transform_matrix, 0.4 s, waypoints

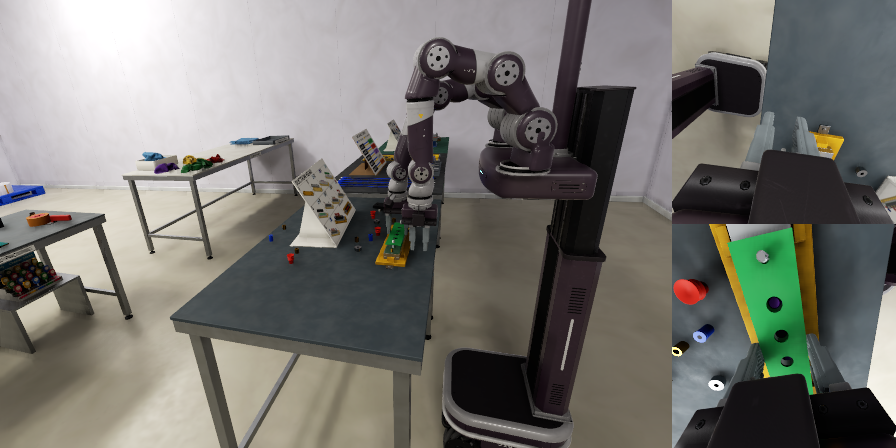R 421 14 59, 0 2 -100, -100 0 0, 53. L 321 261 121, 0 0 -100, 100 0 0, 25. Base. Camera 244 1209 569, 31 -88 -36, -95 -30 -7
right matrix: 0.001 -1.000 0.003 0.421 -1.000 -0.001 0.015 0.014 -0.015 -0.003 -1.000 0.059; gripper: 0.053
left matrix: 0.001 1.000 0.000 0.321 1.000 -0.001 -0.004 0.261 -0.004 0.000 -1.000 0.121; gripper: 0.025
base: 0.000 0.000 0.000

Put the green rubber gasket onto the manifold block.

right matrix: 0.013 -1.000 -0.004 0.424 -1.000 -0.013 -0.004 0.012 0.004 0.004 -1.000 0.059; gripper: 0.043
left matrix: 0.007 1.000 0.004 0.322 1.000 -0.007 -0.003 0.262 -0.003 0.004 -1.000 0.121
